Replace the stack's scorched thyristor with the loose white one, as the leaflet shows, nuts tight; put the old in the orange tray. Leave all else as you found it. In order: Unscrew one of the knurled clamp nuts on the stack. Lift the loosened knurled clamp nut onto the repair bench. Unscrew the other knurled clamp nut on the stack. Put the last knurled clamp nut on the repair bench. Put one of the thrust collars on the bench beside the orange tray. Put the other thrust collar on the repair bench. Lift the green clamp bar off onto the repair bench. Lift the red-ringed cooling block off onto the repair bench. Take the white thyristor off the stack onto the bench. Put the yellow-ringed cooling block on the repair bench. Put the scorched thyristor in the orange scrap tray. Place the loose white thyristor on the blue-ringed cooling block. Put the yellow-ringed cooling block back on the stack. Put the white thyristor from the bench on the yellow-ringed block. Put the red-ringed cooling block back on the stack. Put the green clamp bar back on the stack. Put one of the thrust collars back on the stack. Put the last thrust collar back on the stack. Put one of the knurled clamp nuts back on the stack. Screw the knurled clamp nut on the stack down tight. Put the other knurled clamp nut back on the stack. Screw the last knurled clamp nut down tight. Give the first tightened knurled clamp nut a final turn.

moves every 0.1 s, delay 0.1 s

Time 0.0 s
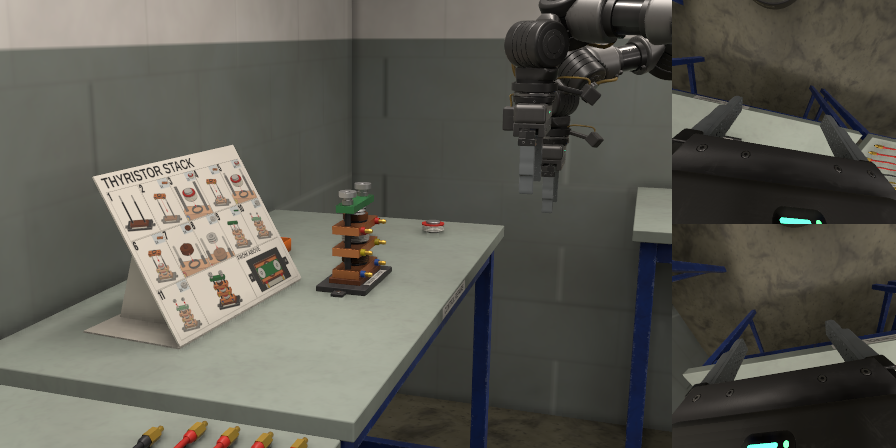C513 R608590686500600500469500405110e669511699 L575562586500600500469500405110e629498551

hold
R500498500 L500498500
R500494500e500494500 L500493500e500494500
R500487500e500487500 L500487500e500487499
R501480500e500480501 L500480500e500480499
R501475500e500477500 L501476500e501477502
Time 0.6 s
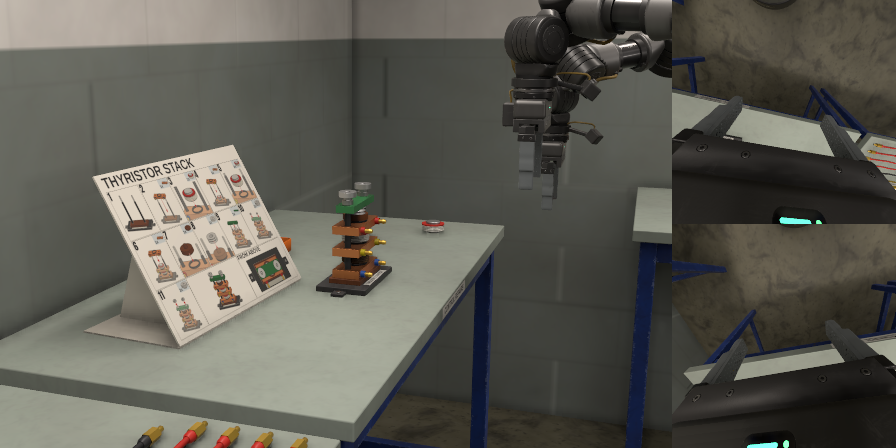C513 R607588686500600500469500405110e669509699 L575559586500600500469500405110e629496551

R500470500e501474498 L501470500e503475505
R500472500e501474498 L500472500e502475504
R500475500e500476499 L500475500e501476501
R500478499e500478500 L500478500e499478499
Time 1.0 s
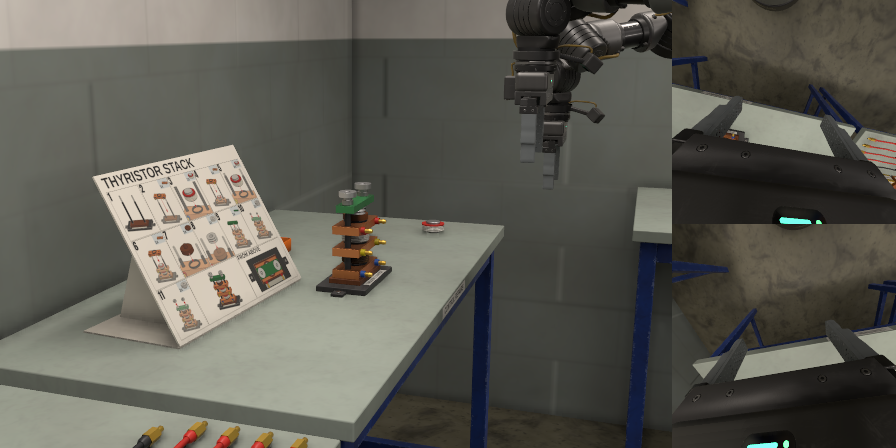C513 R608577686500600500469500405110e670499698 L575549586500600500469500405110e630486552

R499478499e500478500 L500478500e500478499
R500477500e500477500 L500477500e500477500
R501477500e500477500 L500477500e500477500
R501476500e500476500 L500476500e500477500
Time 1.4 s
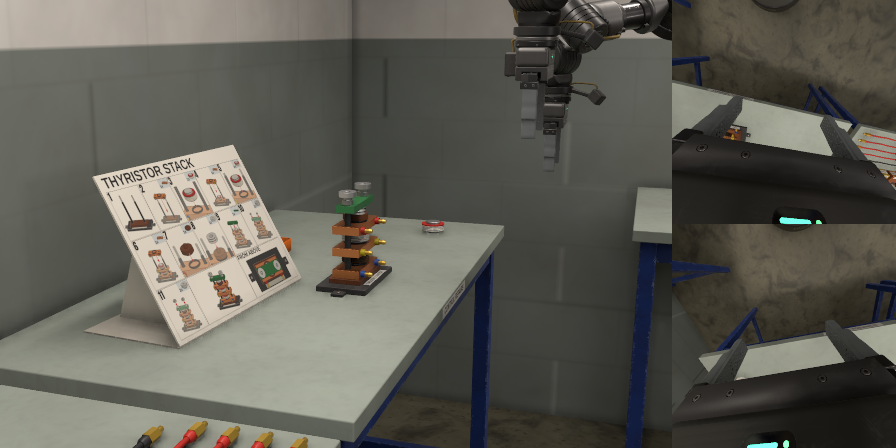C513 R608569686500600500469500405110e669490698 L575540586500600500469500405110e630477552

R500477500e500477500 L500477500e500477500
R500478500e500478500 L500478499e499478499
R500478500e500478500 L500478500e499478499
R500478500e500477500 L500478500e500477499
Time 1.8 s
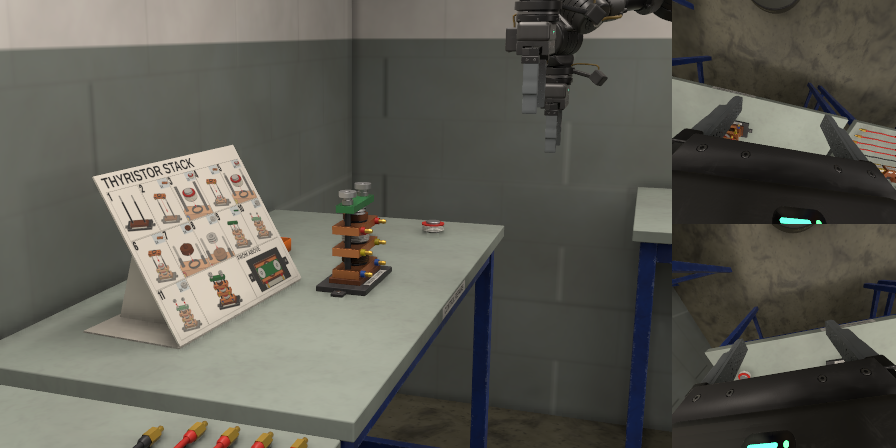C513 R608559686500600500469500405110e669481698 L575531586500600500469500405110e630468552

R500477500e500478500 L501477500e500477500
R500478500e500478501 L501478500e500478499
R500482500e499480502 L500482500e497479496
R500489500e499486502 L500489500e497485495
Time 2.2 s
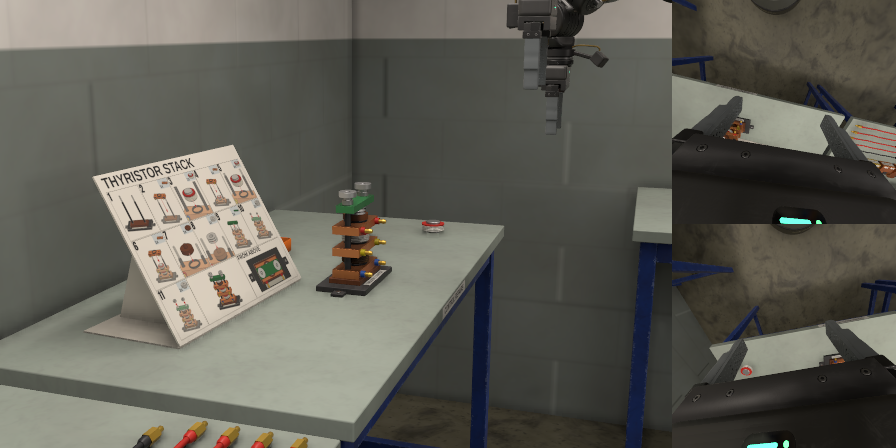C513 R608550686500600500469500405110e669472698 L575522586500600500469500405110e630459552

hold
hold
hold
hold
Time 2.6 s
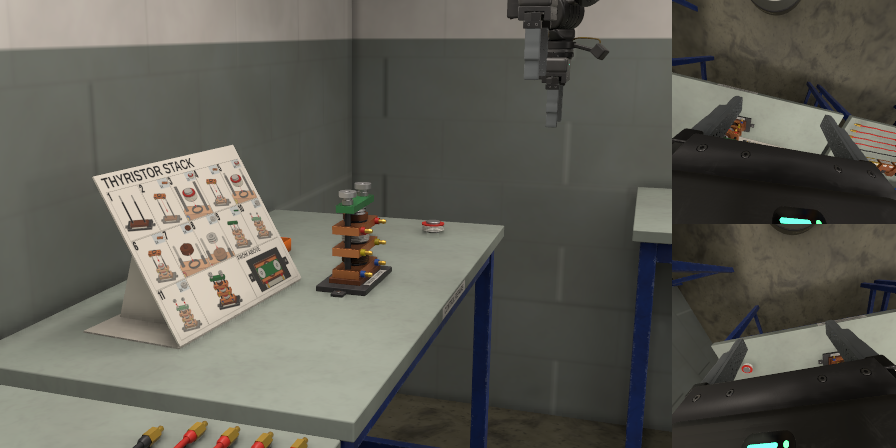C513 R608548686500600500469500405110e669469699 L575519586500600500469500405110e629456551

hold
hold
B502500500
B508500500
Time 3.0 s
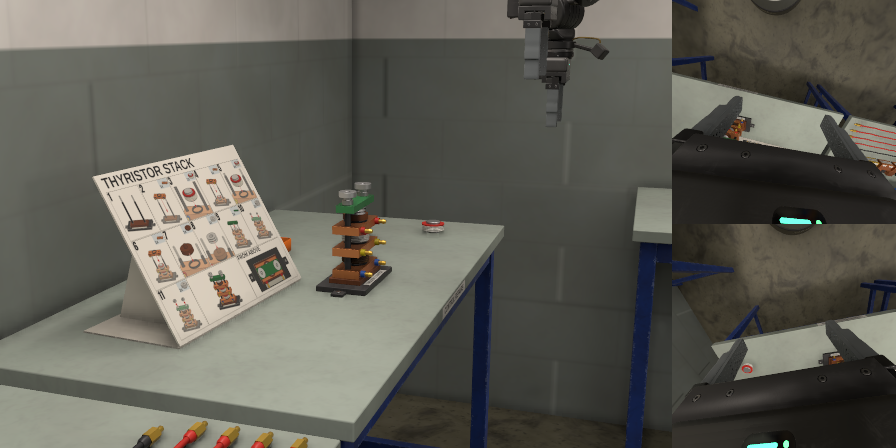C513 R608548686500600500469500405110e669469699 L575519586500600500469500405110e629456551

L499500500 B516500500
B524500500
B531500500
B538500500
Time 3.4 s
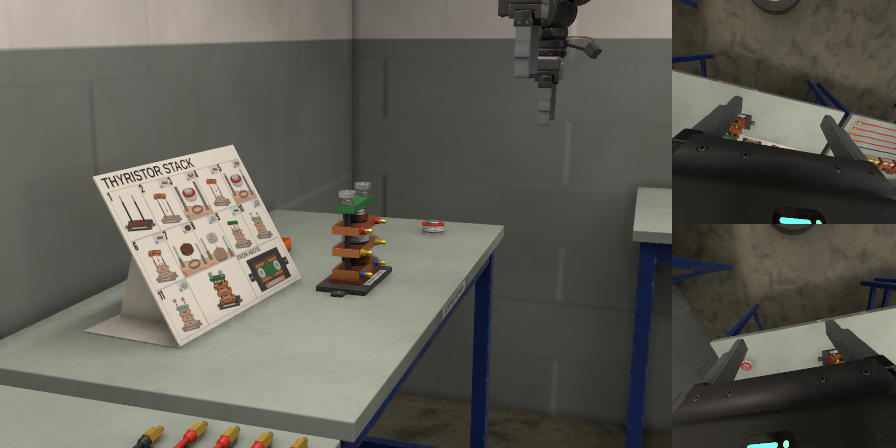C513 R603547688499600500469500405110e664468701 L570519587500600500469500405110e624456553

B545500500
B551500500
B556500500
B561500500
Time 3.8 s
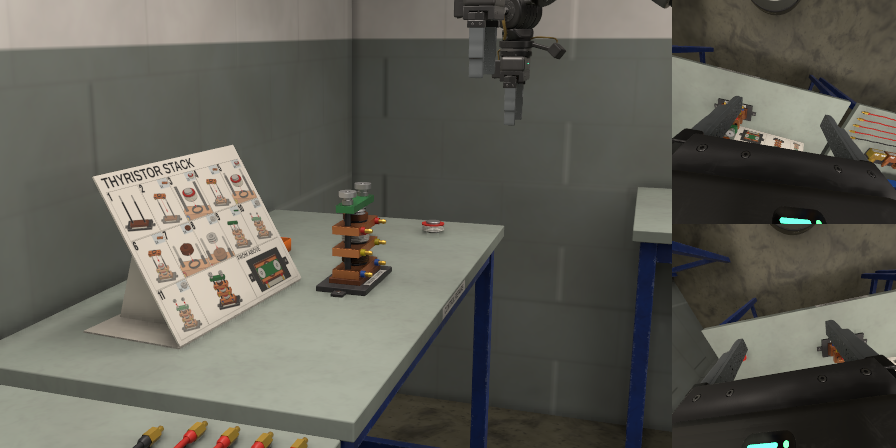C513 R586548693500600500469500405110e647468706 L553519593500600500469500405110e607456558

B564500500
B567500500
B570500499
B573500499
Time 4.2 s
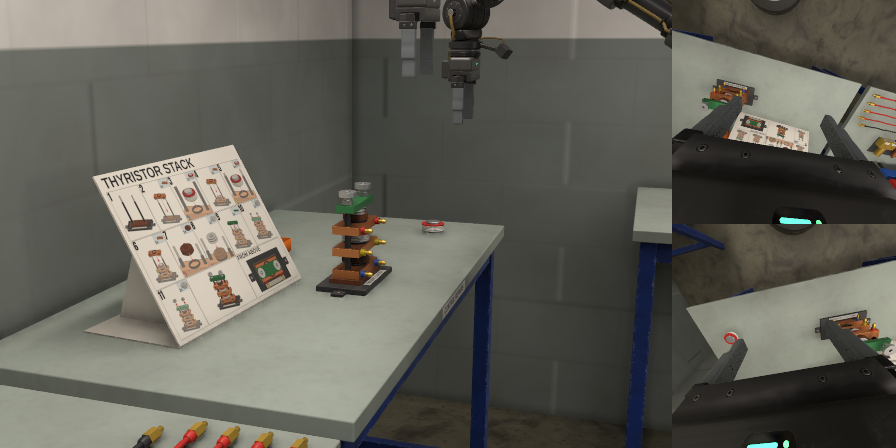C513 R561548701500600500469500405110e622469714 L528519601500600500469500405110e582456566

B572500500
B572500500
B571500500
B570500500
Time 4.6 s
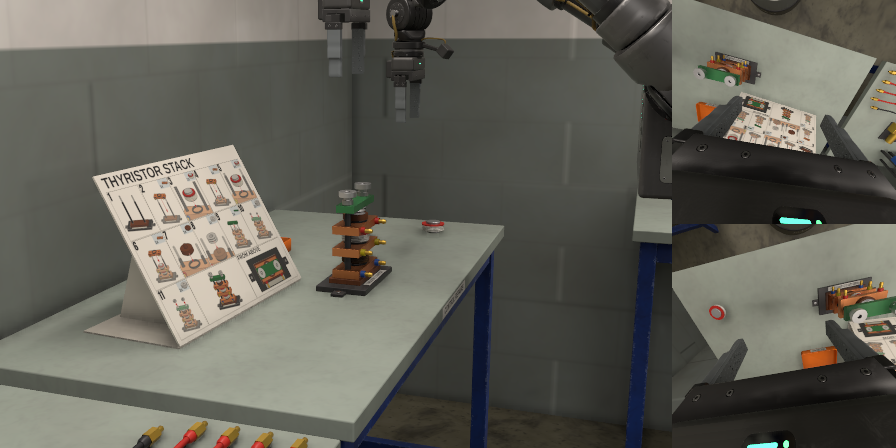C513 R533548711500600500469500405110e594469723 L500519610500600500469500405110e554456576

B565500500
B562500500
B556500500
B552500500
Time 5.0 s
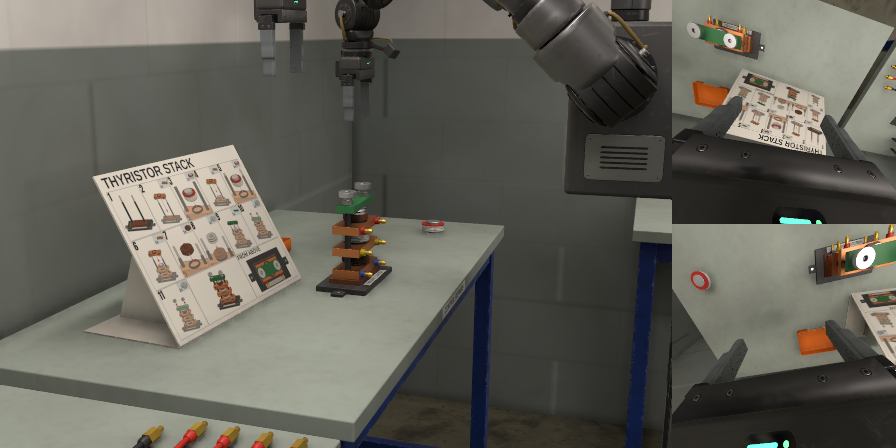C513 R506548719500600500469500405110e568468732 L474519619500600500469500405110e528456584

B547500500
B540500500
B533500500
B526500499
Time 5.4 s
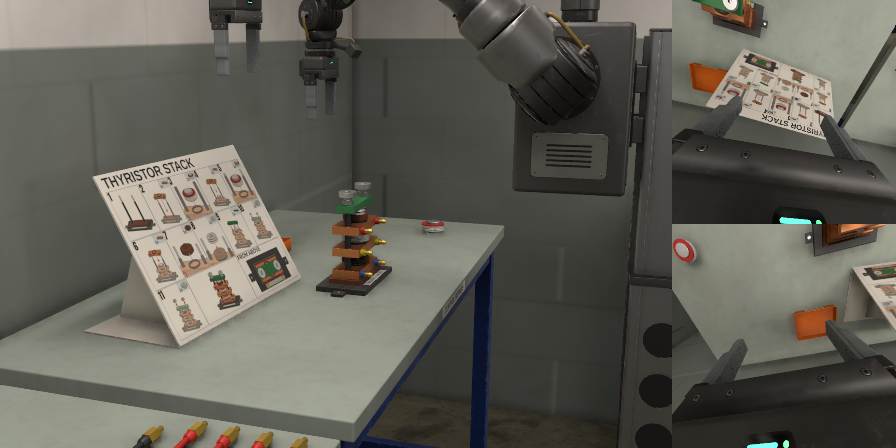C513 R488548725500600500469500405110e550468738 L455519625500600500469500405110e509456590

B519500500
B510500500
hold
hold
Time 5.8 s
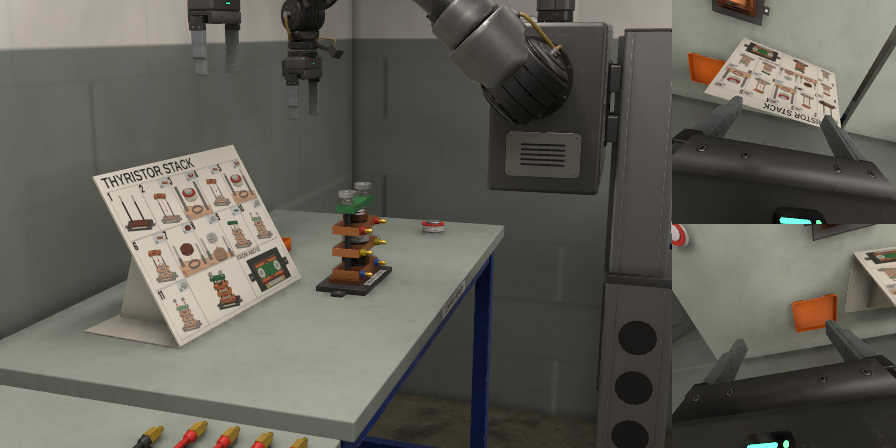C513 R480548728500600500469500405110e542468741 L447519628500600500469500405110e502456593

hold
hold
hold
R503502493500496500500 L503505495
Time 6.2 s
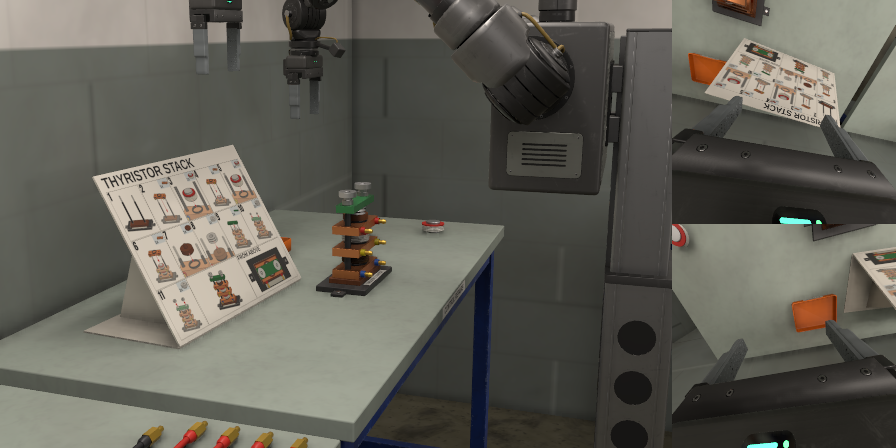C513 R481548728500600500469500405110e542468741 L448519628500600500469500405110e502456593

R510502484500492500500 L509509487e501493472
R519504471500485500500 L519515476e503489452
R525504461500480500500 L526520467e503492442
R529506454500476500500 L530524462e499500436
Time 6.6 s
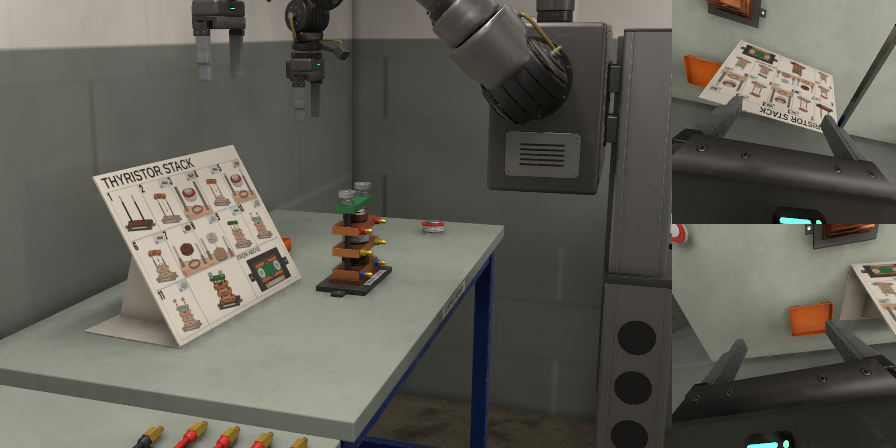C513 R484549723500600500479500402110e543468742 L451523624500600500469500405110e502454583

R530508451500474500460 L530527460e499506437
R529509451500473500460 L529528461e501509441
R530508452500474499460 L530528462
R530508452499474499460 L530526462
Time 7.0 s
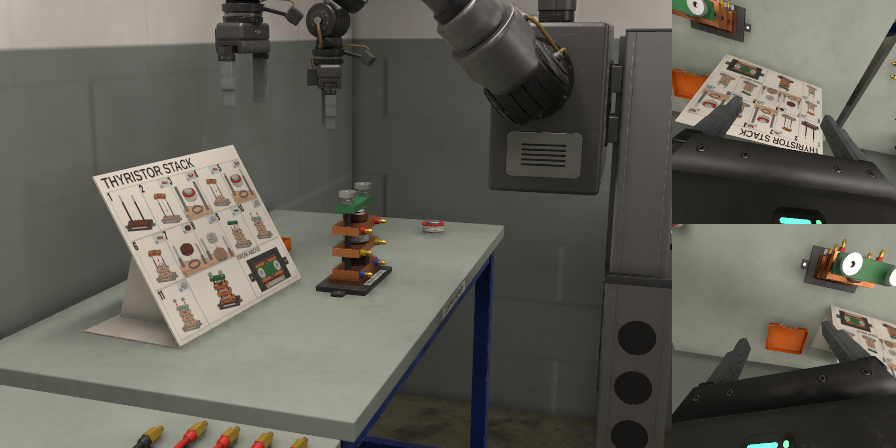C513 R495552704499600500513501401093e545465740 L462533609500600500469500405110e502455559

R530508453499474499469 L528524464
R529509453499475500500e492495479 L522519472
R528510457500477500500 L515514481
R520516468500482500500 L507507491
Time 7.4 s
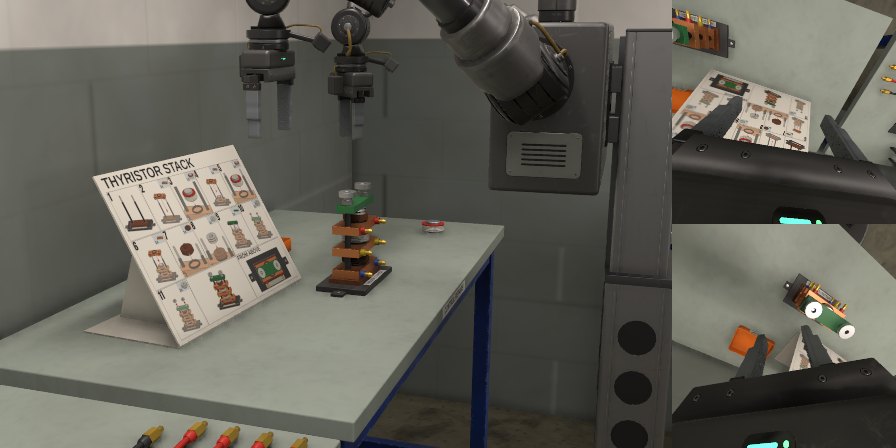C513 R507555685500600500546500411048e542464734 L473543595500600500469500405110e504460541

R513522481499489499500
R505521492499495499500
R501515498
R500507500
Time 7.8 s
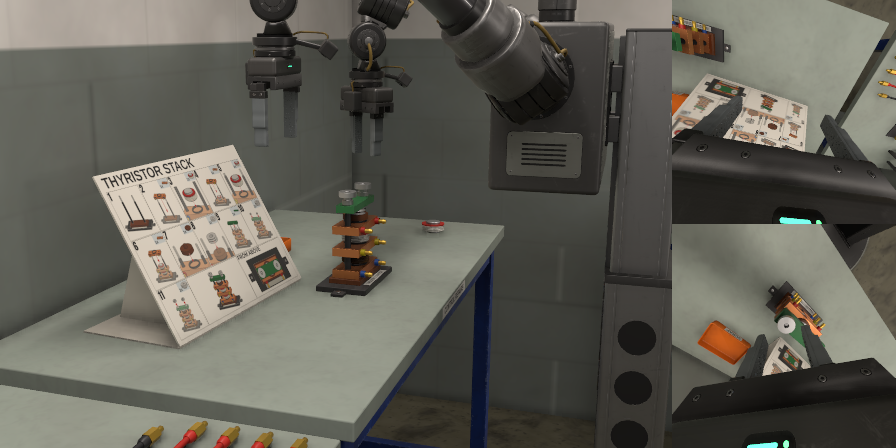C513 R513562676500600500561500421048e537466728 L475544592500600500469500405110e504461538

hold
hold
R501500500
hold
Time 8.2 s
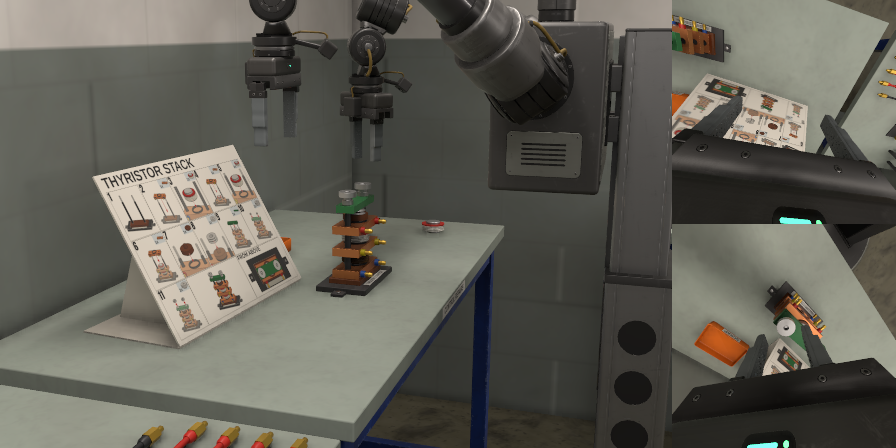C513 R513564676500600500561500421048e536467728 L475544592500600500469500405110e504461538

R499503499
R497507497500499500500
R496514495
R496523494500499500500
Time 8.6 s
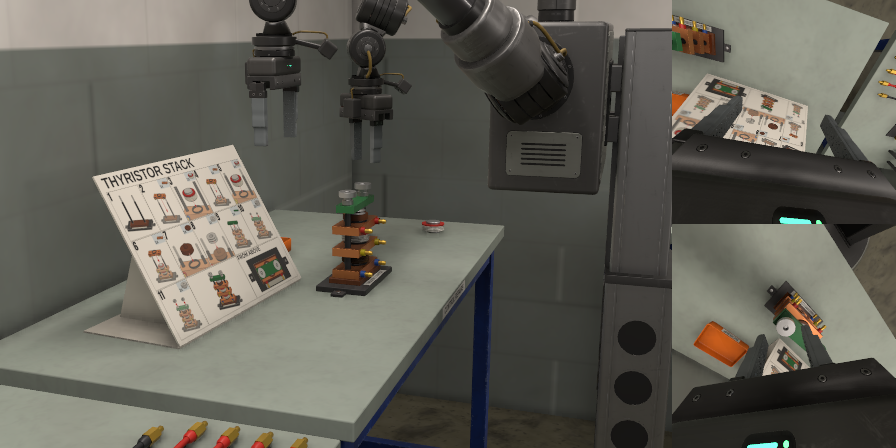C513 R513565676500600500562500421048e535468727 L475544593500600500469500405110e504461538

R496526495500499500500
R498523498e490514494
R500519500
R501515500
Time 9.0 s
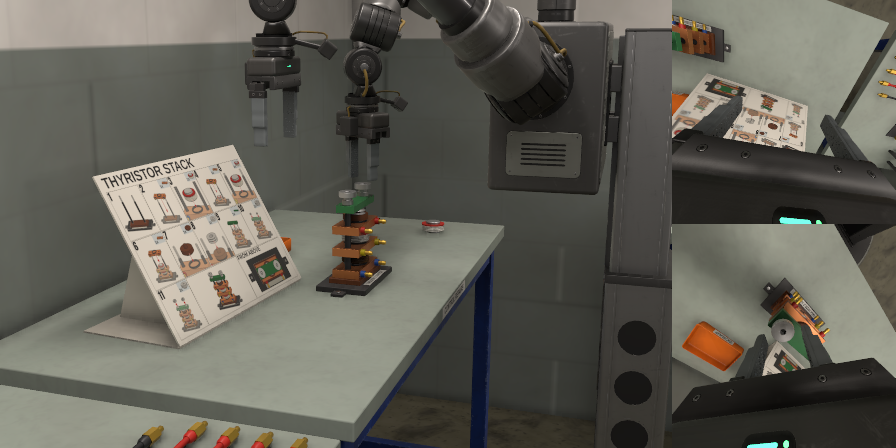C513 R511574674501600500563499422048e531474725 L475544593500600500469500405110e504461538

R501511500 L501499500
hold
hold
hold
